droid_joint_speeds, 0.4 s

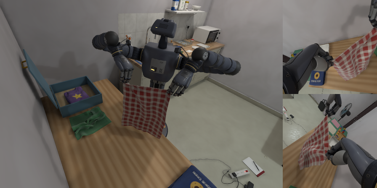R joints 117 36 -88 83 118 -72 -16, 557 -88 1286, 5 1 -100, 40 91 3, 0, tips 14 46 123, 22 51 126, 3 49 127, -12 47 122, -28 49 109. L joints 123 49 -93 99 98 -68 45, 557 156 1286, 0 -25 -97, -98 21 -6, 0, tips 15 -43 124, 22 -51 126, 5 -46 125, -13 -46 122, -28 -49 109. Torso joints 741. Base. Camera 1136 158 1690, -76 -20 -62, -32 94 9

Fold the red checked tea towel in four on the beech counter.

[-0.06, -0.08, -0.03, -0.22, -0.12, 0.10, -0.14, 1.00, 0.000, 0.000, 0.000, 0.000, 0.000, 0.000, 0.000, 0.000, 0.000, 0.000, 0.000, 0.000, 0.000, 0.000, 0.000, -0.12, -0.14, 0.00, -0.21, -0.14, 0.16, -0.09, 0.99, 0.000, 0.000, 0.000, 0.000, 0.000, 0.000, 0.000, 0.000, 0.000, 0.000, 0.000, 0.000, 0.000, 0.000, 0.000, -0.002, 0.000, 0.000, 0.000]
